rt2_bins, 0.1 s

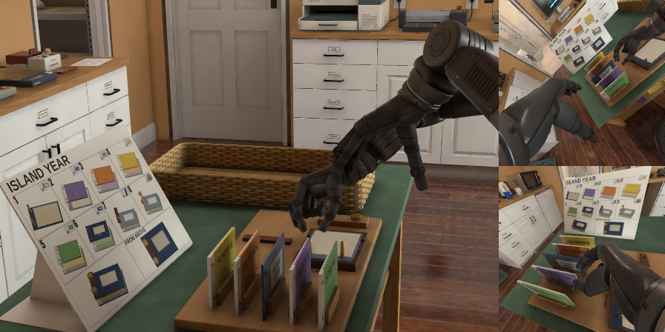R 488 1 140, 10 70 -71, 99 -14 0, 22, tips 15 28 124, 24 65 125, 6 66 125, -10 41 66, -21 39 60. L 370 218 302, 0 0 -100, -95 31 0, 96, tips 15 12 123, 21 -106 124, 4 -106 125, -13 -107 122, -28 -104 102. Base. Camera 390 1337 667, 15 -94 -29, -99 -15 -3

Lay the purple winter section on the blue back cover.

0 128 129 127 128 128 128 196 128 129 128 128 128 128 128 128 128 128 128 128 128 128 128 128 128 128 128 128 128 0 128 128 128 128 128 128 128 128 128 128 128 128 128 128 128 128 128 128
